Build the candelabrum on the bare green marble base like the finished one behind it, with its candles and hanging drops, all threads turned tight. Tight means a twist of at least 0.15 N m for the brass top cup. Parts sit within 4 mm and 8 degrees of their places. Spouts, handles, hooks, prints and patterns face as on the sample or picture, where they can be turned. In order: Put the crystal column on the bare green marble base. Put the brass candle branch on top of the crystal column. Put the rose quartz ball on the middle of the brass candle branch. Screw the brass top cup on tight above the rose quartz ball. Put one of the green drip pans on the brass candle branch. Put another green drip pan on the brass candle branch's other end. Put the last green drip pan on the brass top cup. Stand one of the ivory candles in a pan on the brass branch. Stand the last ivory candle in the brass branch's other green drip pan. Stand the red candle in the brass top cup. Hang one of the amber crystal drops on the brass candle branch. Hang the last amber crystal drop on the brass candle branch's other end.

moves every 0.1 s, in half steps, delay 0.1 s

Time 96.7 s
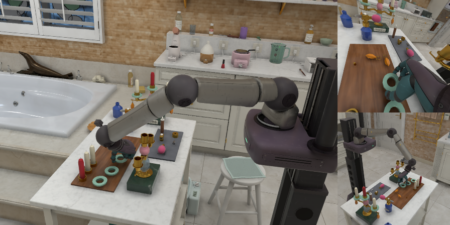C526 R456680516477594526575500567036t515510624i515578625m506544570r490540562l479539556e516576461

R525378496500484500500m500500497r500500497l500500498e536384475
R540376492500482500500
R556380491500480500500i501488499m500500497r500501497l500500498
R575390488500480500500
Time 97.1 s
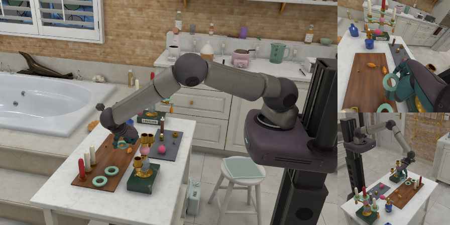C526 R460660515474594524568500573036t515510624i515578625m506544566r491540559l479539553e523555456

R590402484500480500500m500500497l500501498
R602422480500482498500
R609440479500484498500m500501498r499501499
R598462481500488498500
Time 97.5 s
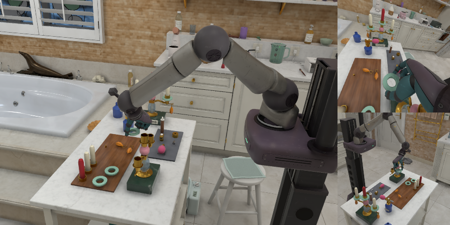C526 R472646512472594521560500580036t515510624i515578625m506544563r491541557l479540552e534540451

R579480486r499502499l500501500e551454486
R550504492e524482492
R529518497e503500494
R512522500500500500500
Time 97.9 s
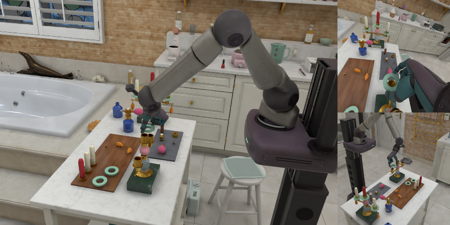C526 R486641509471594519555500583036t515510624i515578625m506545562r490542556l478541551e544531448

hold
hold
hold
hold
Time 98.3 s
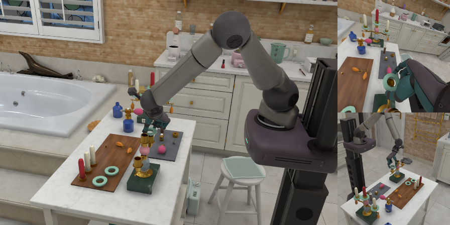C526 R488644509471594519555500583036t515510624i515578625m506545562r490542556l478541551e543532448

R505506505500500502500
R507512509501500506500
R507518509
R505518507
R503518505
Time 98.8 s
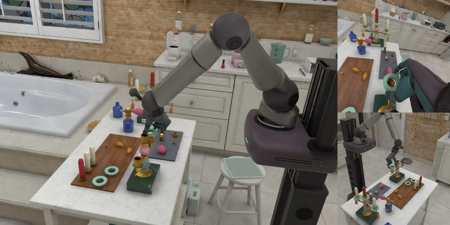C526 R488646510469593520555501583036t515510624i515578625m506545562r490542556l478541551e542533447

R502516502
R502512502
hold
Rt502513499
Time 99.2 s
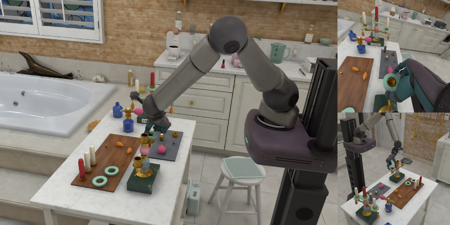C526 R488649510469593520555501583036t515510624i515578625m506545562r490542556l478541551e541535446

hold
hold
R502510500
R504522501
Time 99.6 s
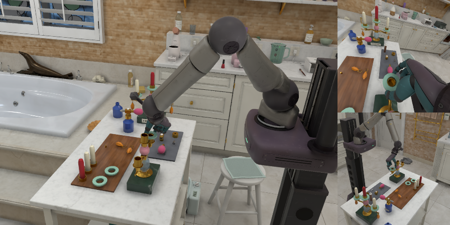C526 R488649510469593520555501583036t516510624i515578625m506545562r490542556l478541551e541536446

R504528501
R504524503
R502514502t500512499
R502508502
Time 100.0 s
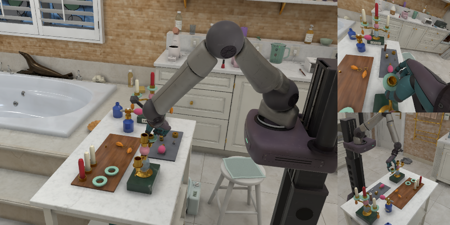C526 R488653510469593520555501583036t516510624i515578625m506545562r490542556l478541551e539538445

hold
hold
hold
R502502502t500506500i500494499
Rt499500500i500499500
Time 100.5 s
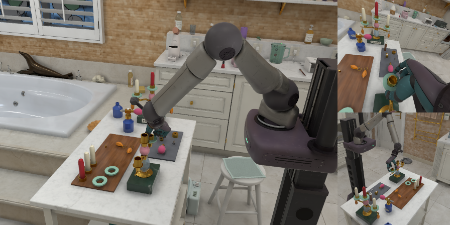C526 R488654510469593520555501583036t516510624i516578625m506545562r490542556l478541551e538539445

Rt500498500i500502500
R502498502t500496500i500504500
R502480500t500491500i500513500m500499503r500499502l500499502
R496462499500496500500m500499507r500497503l500499504
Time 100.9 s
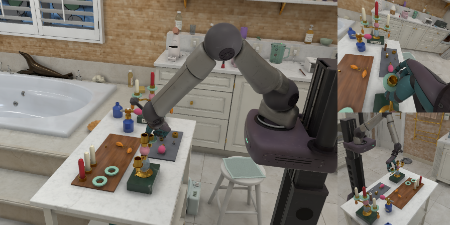C526 R488655510469593520555501583040t515508624i515580625m506545562r490542556l478541551e538539445

R478456497500492500500t500497500i500508500m500499509r500498506l500499503
R454464495500484500500i500501500r500499504l501499505
R423484490500474500500m500500505l501499504
R397502484498464498500r500500502l501499504e473522518
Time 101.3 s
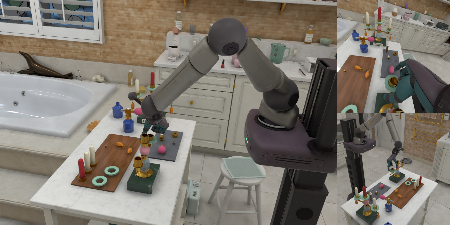C526 R485649510468593519552501585051t515502624i515591626m506543571r490540561l478540555e540536446

R386518476500456498500m500500502r500500502e463534516
R385528469500452498500r500500502
R395536461500452500500r500500502
R404546452500450500500r500500502
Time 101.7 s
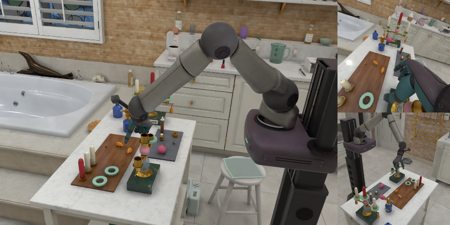C526 R467651506466594511531500595050t515502624i515591626m506543574r490540564l479539559e535540448

R418558442500450500500
R430566434500450500500
R445576426500454500500
R460580423500458500500
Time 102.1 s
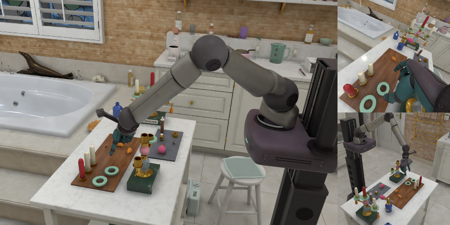C526 R450661495465594500500500600050t515502624i515591626m506543574r490540566l479539559e529552446

R476570433500468500500
R488552449500478500500
R497530471500488500500
hold
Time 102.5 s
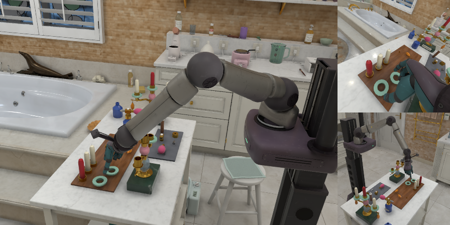C526 R445672484466594495483500598050t515502624i515591626m506543574r490540566l479539559e528559442

hold
hold
R498516500
R490534498498498500500
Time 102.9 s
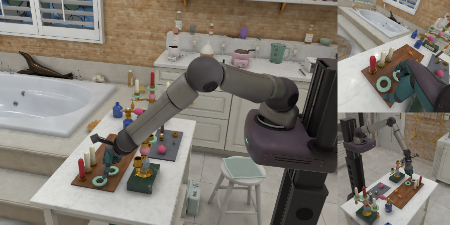C526 R445674482467594494480499598050t515502624i515591626m506543574r490540566l479539559e527561441

R483556495
R479564495
R483558495
R486542498
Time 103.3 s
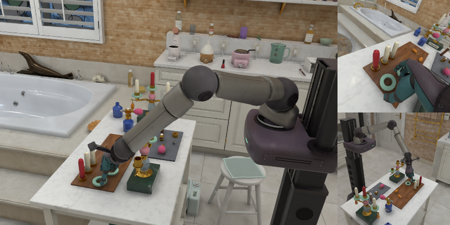C526 R442683481467594493479500598050t515502624i515591626m506543574r490540566l479539559e525568442

R492524501e490524511
hold
hold
hold
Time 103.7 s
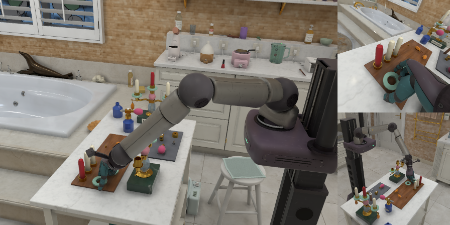C526 R440688481467594493479500598050t515502624i515591626m506543574r490540566l479539559e523574443

R502498500
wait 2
Rt500506500i500496500
R502500500
Ri500496500
Rt500505500i500496500
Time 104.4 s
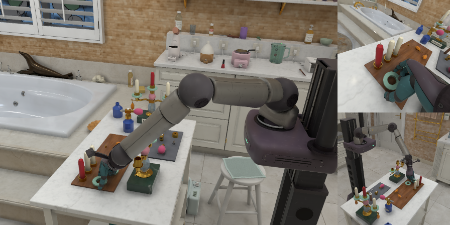C526 R440688481467594493479500598043t515507624i515587626m506543574r490540566l479539559e523574443

Rt500505500i500496500
R502498502i500496500
Rt500504500i500496500
Rt500503500i500495500
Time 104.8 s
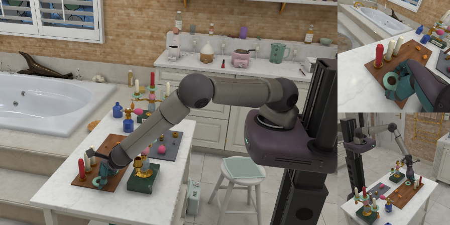C526 R440688481467594493479500598036t515512624i515583626m506543574r490540566l479539559e523574443

Rt500503500
R502496500t500502500i500498500
R502480500t500506500i500494500m500500498r500501499l500500499
R504460501500502500500t501511499i501489499m500500497r500500497l501500497
R515428496500508500500m500500497
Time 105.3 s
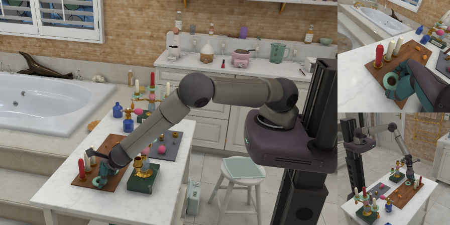C526 R440685481467594493479500598034t515513625i515581626m506543572r490540565l479539558e523572443

R530406491500518500500t501512498i501488498m500500497r500500497
R547388483500526500500t501512499m500500497r500500497l501500497
R560384479500532500500m500500497
R571384475500536500500m500500497r500500497e555404485
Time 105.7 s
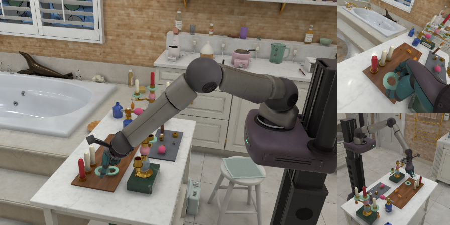C526 R445671479466594496489500599033t515514624i515580625m506544569r490540561l479539555e527562441

R577388472500540500500m500500497r500501497l500500498
R586394471500540500500
R592402468500540500500m500500497r500501498l500501498
R601416464500536498500
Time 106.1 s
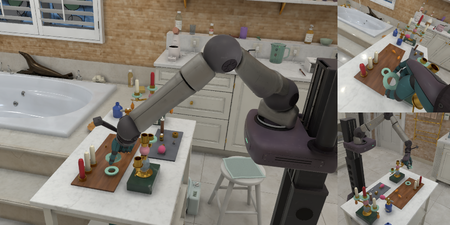C526 R458653475466594504511500599033t515514625i515580625m506544566r490541558l479539553e537546438

R605432462500532498500
R596456469500526498500m500501499r499501499l500501499
R577478476500518500500
R551502486
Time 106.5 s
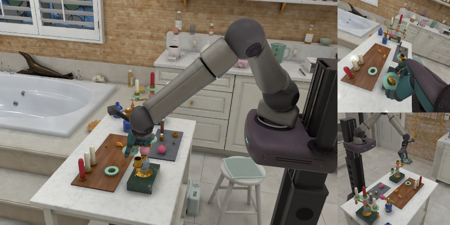C526 R474642469467594510529500596033t515514625i515580625m506544564r490541557l479540552e549535435

R528520492m500501499r500501499l500501499
R512520498500502500500
R506514501
hold
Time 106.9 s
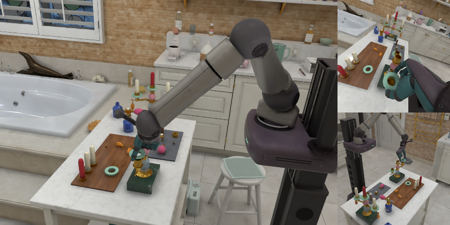C526 R479645467467594511532500595034t515514625i515580625m506545562r490542556l478542551e552535433

hold
hold
R505506505498500502500
R507512509497500506500
R507516509
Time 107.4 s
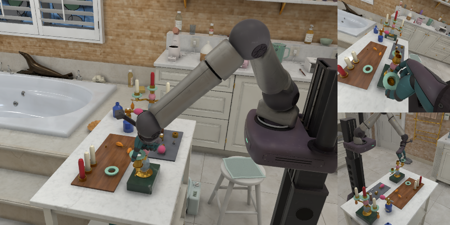C526 R479645467467594510532501595034t515514625i515580625m506545562r490542556l478542551e552535433

R503516507e494506499
R502518502500500502500e490508500
R502518502e490510500
Re494508497
